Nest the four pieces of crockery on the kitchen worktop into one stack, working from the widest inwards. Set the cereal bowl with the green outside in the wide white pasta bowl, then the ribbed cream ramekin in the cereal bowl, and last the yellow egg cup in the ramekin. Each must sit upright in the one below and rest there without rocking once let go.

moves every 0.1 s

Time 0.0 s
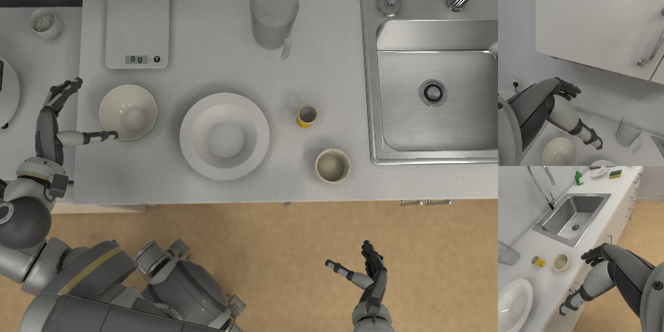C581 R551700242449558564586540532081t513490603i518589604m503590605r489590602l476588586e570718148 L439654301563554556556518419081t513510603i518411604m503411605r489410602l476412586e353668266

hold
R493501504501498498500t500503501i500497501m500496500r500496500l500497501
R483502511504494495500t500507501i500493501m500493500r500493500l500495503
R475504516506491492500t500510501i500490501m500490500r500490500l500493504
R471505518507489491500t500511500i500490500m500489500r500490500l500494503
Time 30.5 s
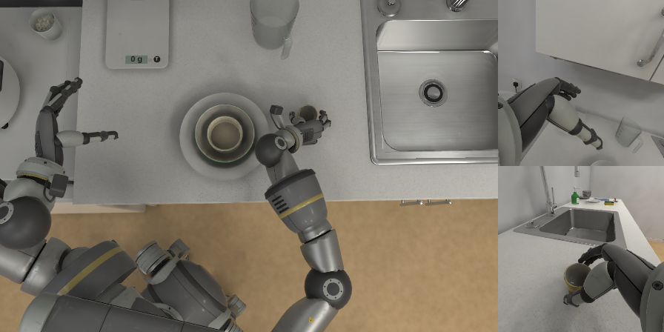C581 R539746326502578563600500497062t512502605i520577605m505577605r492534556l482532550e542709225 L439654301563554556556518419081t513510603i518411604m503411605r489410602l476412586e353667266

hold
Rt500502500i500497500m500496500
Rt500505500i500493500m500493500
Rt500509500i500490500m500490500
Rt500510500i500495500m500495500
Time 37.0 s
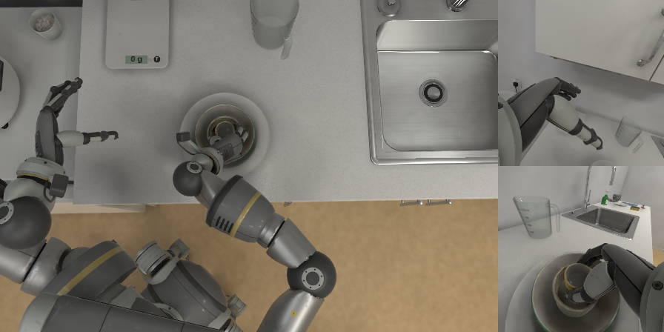C581 R488738313485582555596499527050t513507605i520569605m506570605r492536547l481535543e532698232 L439654301563554556556518419081t513510603i518411604m503411605r489410602l476412586e353668266

Rt500495500m500506500r500499503l501498504
Rr500499506l501499503
Rr500499504l501499505
Rr500499504
Rr500500502l500499503
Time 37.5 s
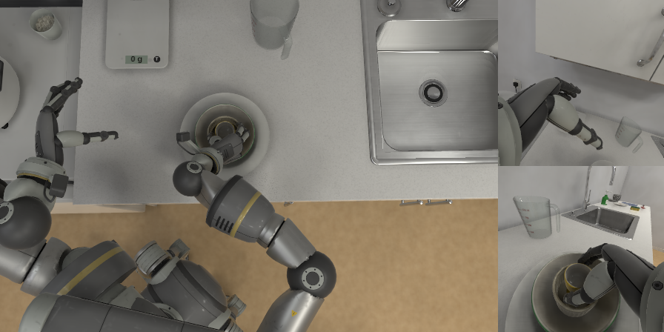C581 R488738313485582555596499527058t513504605i520575605m506574605r492534554l482533549e532698232 L439654301563554556556518419081t513510603i518411604m503411605r489410602l476412586e353668266

Rr500500501
Rr500500501l500500501
hold
hold
R500493500t500497500i500504500m500504500
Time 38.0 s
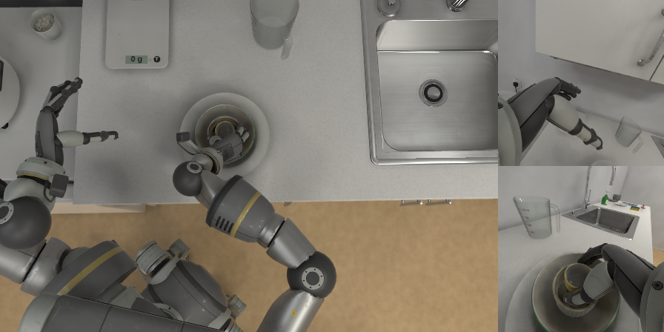C581 R487738313485583554596499527059t513503605i520575605m506574605r492534556l482533550e532698232 L439654301563554556556518419081t513510603i518411604m503411605r489410602l476412586e353667266

R500485500t500494500i500507500m500508500
R500476499t500494500
R500470498
R503465490499501500500
R506463481499502500500e508468488
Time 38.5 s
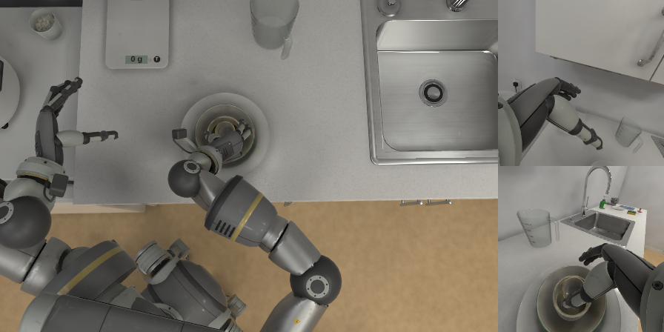C581 R488723310485583554596500526072t513497605i520581605m506582605r492534556l482533550e533691231 L439654302563554556556518419081t513510603i518411604m503411605r489410602l476412586e353668266

R509467470500502500500e514467482
R510474462500503500500
R511481460500503500500e518478478
R511484462500503500500e515472475
R510486464e511468473
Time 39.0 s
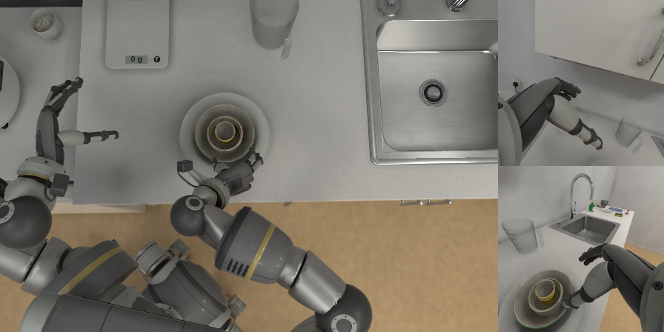C581 R494711290488582555598499522072t513497605i520581605m506582605r492534556l482533550e541675219 L439654302563554556556518419081t513510603i518411604m503411605r489410602l476412586e353668266

R509486467499502500500e509473475
R508489471499502500500e509482479
R508491476499502500500e506484481
R506492480500502500500e503482482
R504492483e502486485
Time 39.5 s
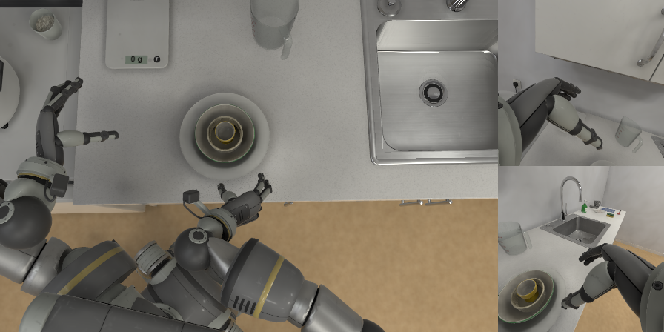C581 R498705276490582556598499518072t513497605i520581605m506582605r492534556l482533550e545664207 L439654301563554556556518419081t513510603i518411604m503411605r489410602l476412586e353668266

R502496490
hold
hold
hold
R500500500
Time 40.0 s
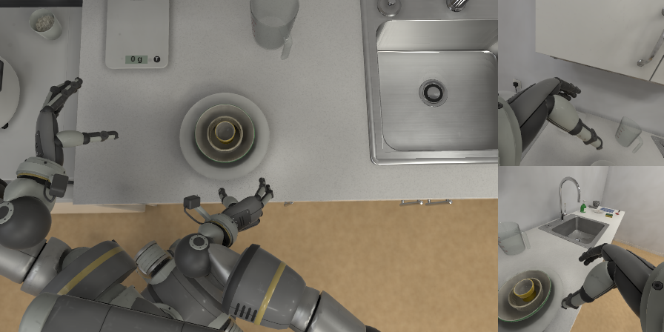C581 R498705275490583556598499518072t513497605i520581605m506582605r492534556l482533550e546662205 L439654301563554556556518419081t513510603i518411604m503411605r489410602l476412586e353668266

hold
hold
hold
hold
hold
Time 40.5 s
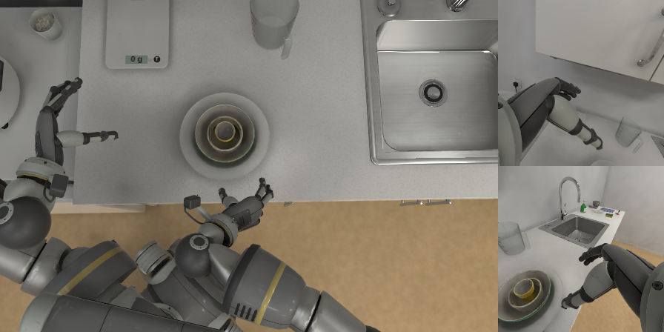C581 R498705275490583556598499518072t513497605i520581605m506582605r492534556l482533550e546662205 L439654301563554556556518419081t513510603i518411604m503411605r489410602l476412586e353668266

hold
hold
hold
hold
hold
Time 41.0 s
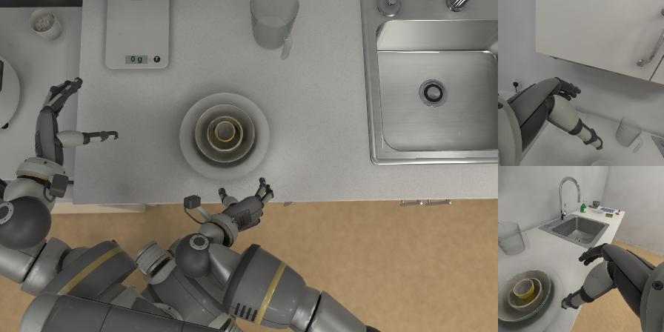C581 R498705275490583555598499518072t513497605i520581605m506582605r492534556l482533550e546662205 L439654301563554556556518419081t513510603i518411604m503411605r489410602l476412586e353668266

done
